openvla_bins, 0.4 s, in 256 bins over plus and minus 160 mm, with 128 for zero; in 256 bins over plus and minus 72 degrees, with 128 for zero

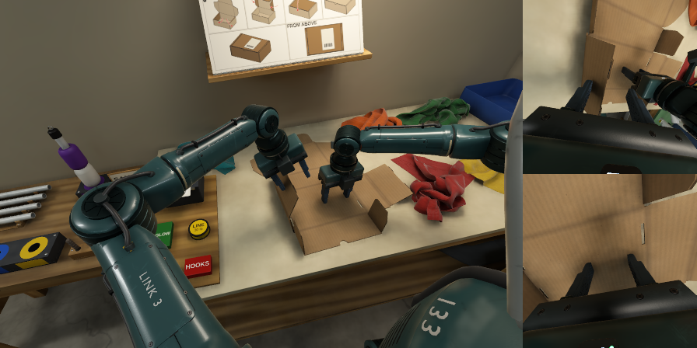R 226 67 745, 7 71 70, 96 -23 13, 62. L 84 13 638, 42 57 71, 87 -47 -13, 62. Base. Camera 600, -7 -71 -70

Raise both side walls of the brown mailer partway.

128 128 128 128 128 128 143 118 114 111 125 119 137 143 128 128 128
